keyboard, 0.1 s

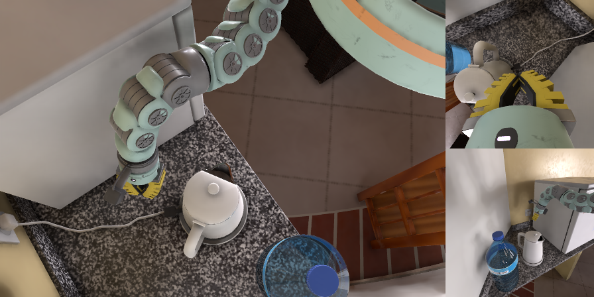R -155 747 135, -8 93 -36, -98 -1 20, 0. Camera 1034, 0 96 28, 100 0 0

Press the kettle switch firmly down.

> f11
